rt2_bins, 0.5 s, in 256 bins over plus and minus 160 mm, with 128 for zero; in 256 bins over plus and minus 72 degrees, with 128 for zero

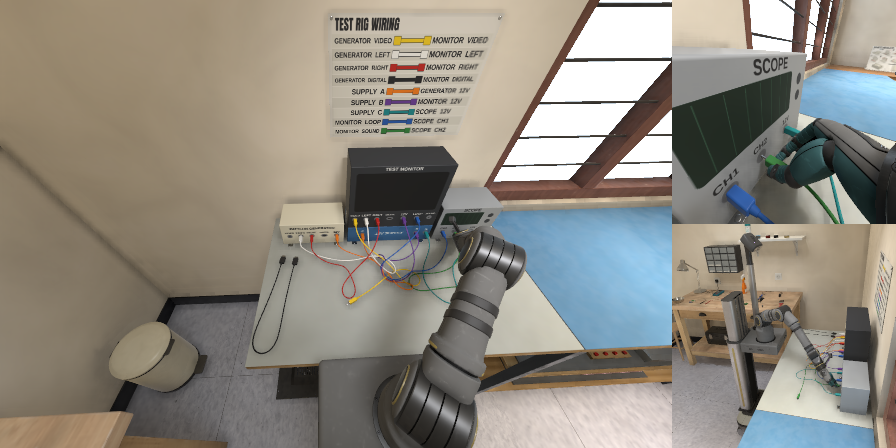R 598 -364 51, 65 8 -76, 12 -99 -1, 2, tips 14 29 105, 13 49 105, 6 38 53. Base. Head -3 45. Camera 21 154 718, 71 -4 -71, -5 -100 0

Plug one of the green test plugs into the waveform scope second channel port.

0 128 128 128 128 128 128 253 128 135 125 129 121 125 128 128 128 128 128 128 128 128
